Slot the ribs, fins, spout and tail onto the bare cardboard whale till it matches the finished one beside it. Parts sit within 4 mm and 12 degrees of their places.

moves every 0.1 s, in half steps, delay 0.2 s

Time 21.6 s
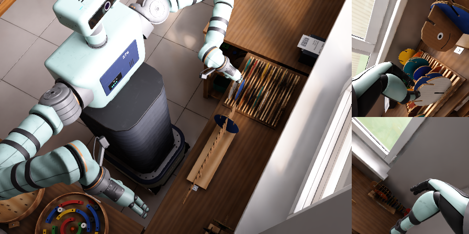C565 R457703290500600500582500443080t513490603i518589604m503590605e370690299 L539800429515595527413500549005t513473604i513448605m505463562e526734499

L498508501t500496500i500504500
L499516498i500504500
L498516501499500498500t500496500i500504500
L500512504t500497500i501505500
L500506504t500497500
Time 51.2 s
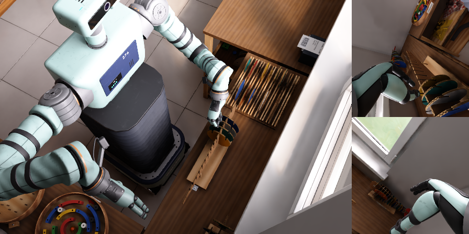C565 R457704290500600500582500443080t513490603i518589604m503590605e370690299 L520787378530594486539501592004t513473604i513449606m505463561e500790459

L520504539501462502500
L520506539501462502500e478512517
L520504539500462500500e474514515
L519504540500462500500
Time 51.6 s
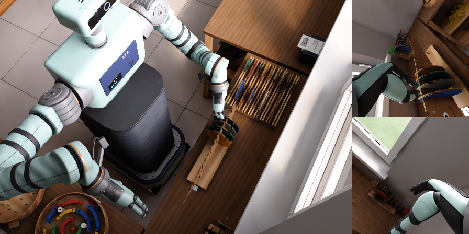C565 R456703290500600500582500443080t513490603i518589604m503590605e370690299 L525788387532595495511502599004t513473604i513448606m506463562e496792464

L519504540500462500500
L520504539500464500500
L520506539501464502500
L519506540501462502500
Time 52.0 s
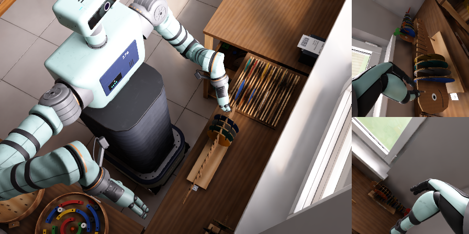C565 R456703290500600500582500443080t513490603i518589604m503590605e370690299 L529790396532595504483502598004t513473604i513448606m506463562e492795468

L520508539500462500500
L520510539502462499500
L520512539502462499500
L520514539501464502500
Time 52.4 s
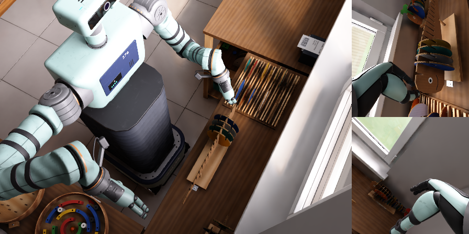C565 R456704290500600500582500443080t513490603i518589604m503590605e370690299 L534792404529595513455501589004t513473604i513448606m506463562e487796470

L520514539501464502500
L520514539500462500500
L520516539500462500500
L520516539500462500500
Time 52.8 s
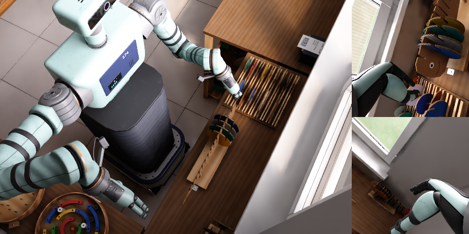C565 R456704290500600500582500443080t513490603i518589604m503590605e370690299 L538796413523595521432500573004t513473604i513448606m506463562e483798470

L520516539500464500500
L519518537500468500500
L517522537502480499500
L515524533502490499500
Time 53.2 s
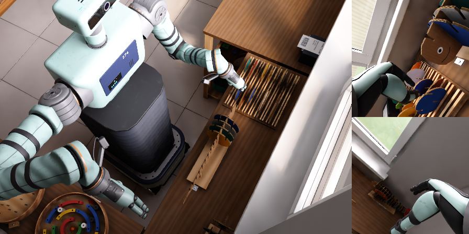C565 R456704290500600500582500443080t513490603i518589604m503590605e370690299 L543800421516595526415500552004t513473604i513448606m506463562e479799470

L509514520
hold
hold
hold
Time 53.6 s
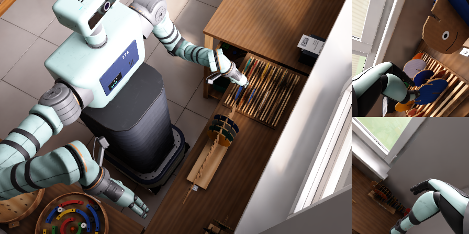C565 R457703290500600500582500443080t513490603i518589604m503590605e370690299 L545804426515595527413500548004t513473604i513448606m506463562e478799474

hold
hold
L498498501
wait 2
L498508501t500498501i501504500
L501516502t500496501i501506500
